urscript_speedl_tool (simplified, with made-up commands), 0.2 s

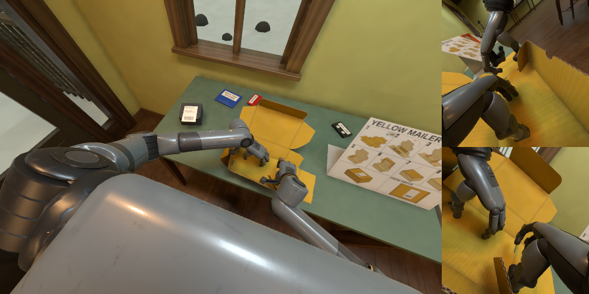R 264 648 234, 5 99 10, 43 -12 90, 27, tips 16 17 107, 27 76 109, 6 44 75, -13 40 67. L 167 677 312, 1 100 1, -94 1 35, 66, tips 17 -4 123, 27 -87 125, 6 -87 124, -16 -87 121. Base. Head 21 60. Camera 695, 0 87 50, 100 0 0

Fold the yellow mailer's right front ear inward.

right: speedl(in_tool([-0.018, 0.004, 0.021, 0.08, 0.29, -0.05]), a=5)
right: rq_move(184)
right: set_thumb([0.000, 0.000, 0.000])
right: set_index([0.000, 0.000, 0.000])
right: set_middle([0.000, 0.000, 0.000])
right: set_ring([0.000, 0.000, 0.000])
left: speedl(in_tool([0.000, 0.000, 0.000, 0.00, 0.00, 0.00]), a=5)
left: rq_move(119)
left: set_thumb([0.000, -0.005, -0.001])
left: set_index([0.000, 0.000, 0.000])
left: set_middle([0.000, 0.000, 0.000])
left: set_ring([0.000, 0.000, 0.000])
set_base([0.000, 0.000, 0.00])
set_head([0.00, 0.00])
